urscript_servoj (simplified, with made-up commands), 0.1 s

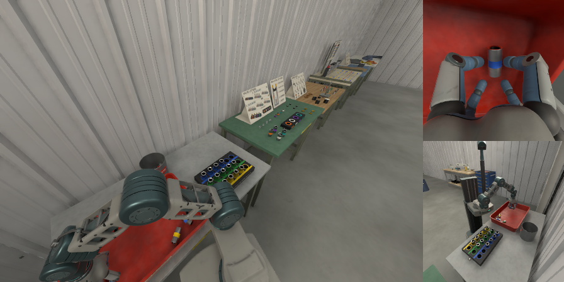R joints 1 -87 43 88 -1 42 15, 253 475 838, 0 13 -99, 32 94 12, 57, tips 0 -40 158, 40 0 157, 0 36 157, -36 0 156. Torso joints 577. Base. Camera 19 130 1561, 72 -31 -63, -39 -92 0
servoj([0.0164, -1.5222, 0.7441, 1.5396, -0.0136, 0.7286, 0.2677])
rq_move(164)
set_thumb([0.000, -0.040, 0.158])
set_index([0.040, 0.000, 0.157])
set_middle([0.000, 0.036, 0.157])
set_ring([-0.036, 0.000, 0.156])
set_torso([0.577])
set_base([0.000, 0.000, 0.0000])

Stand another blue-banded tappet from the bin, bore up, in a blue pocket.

servoj([-0.0078, -1.6218, 0.6814, 1.5926, 0.1836, 0.7204, 0.2509])
rq_move(156)
set_thumb([0.000, -0.040, 0.157])
set_index([0.041, 0.000, 0.157])
set_middle([0.000, 0.040, 0.157])
set_ring([-0.041, 0.000, 0.157])
set_base([0.000, 0.000, -0.0003])
